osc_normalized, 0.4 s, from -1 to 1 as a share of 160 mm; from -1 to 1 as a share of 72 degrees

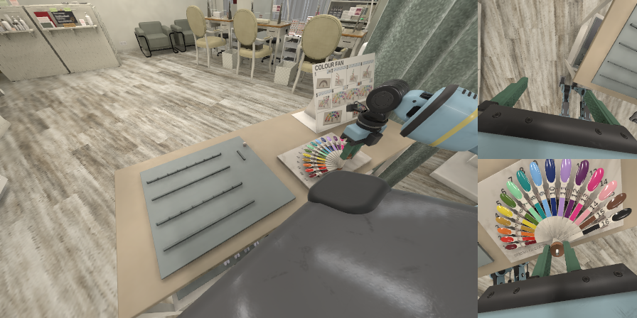R 278 -588 90, -2 0 -100, -28 -96 0, 24. L 422 287 301, 0 0 -100, 0 -100 0, 110. Base. Head -37 47. Camera 198 -49 486, 54 -41 -73, -61 -79 0

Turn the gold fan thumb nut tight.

[0.005, -0.003, 0.000, -0.012, -0.001, -0.620, 1.00, 0.000, 0.000, 0.000, 0.000, 0.000, 0.000, -1.00, 0.000, 0.000, 0.000, 0.000, 0.000]
